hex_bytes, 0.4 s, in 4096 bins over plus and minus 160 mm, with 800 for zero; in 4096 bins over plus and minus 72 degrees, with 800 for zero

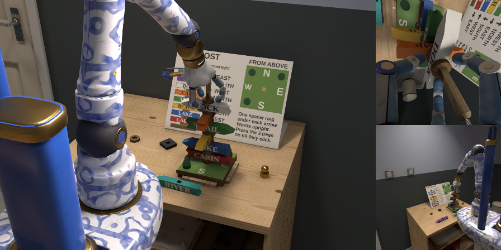R 43 650 1248, 22 93 30, 55 -37 75, 50, tips 0 -32 147, 30 17 146, -29 16 147. Base. Camera 1666, -1 51 86, 100 2 0

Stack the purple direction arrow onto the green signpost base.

8E36606818107FA7FDA1B8007E080281B8098007E380D7FF800800800
